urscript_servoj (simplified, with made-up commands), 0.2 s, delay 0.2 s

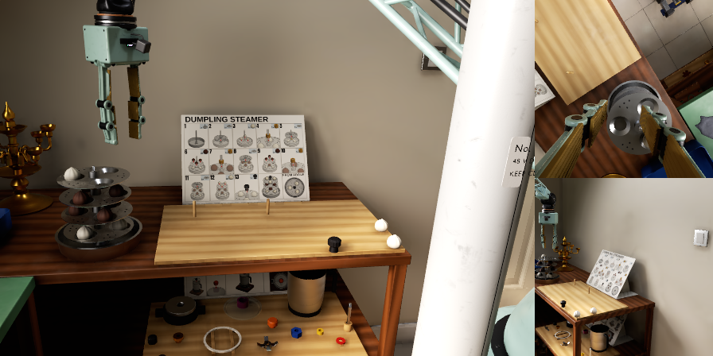R joints -36 48 67 0 64 -13, 808 570 301, 1 1 -100, -75 66 0, 60. Torso joints 155. Camera -272 401 546, 93 -16 -32, -16 -99 3
servoj([-0.6309, 0.8453, 1.1686, 0.0034, 1.1143, -0.2245])
rq_move(168)
set_torso([0.155])

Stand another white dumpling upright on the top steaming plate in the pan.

servoj([-0.5451, 0.7790, 1.3640, 0.0007, 0.9992, -0.2004])
